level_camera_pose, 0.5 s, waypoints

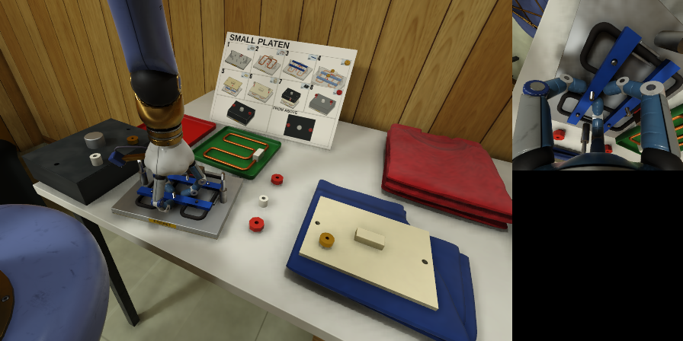R -146 394 414, 1 100 1, 25 -1 97, 24, tips 0 -25 133, 15 9 133, -15 9 133. Camera 416, 4 60 80, 100 -7 0
R463599353501600501525499597024t500500500i500500500m500500500

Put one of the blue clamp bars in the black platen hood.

R464599353501600501525499597012i492495500m508495500
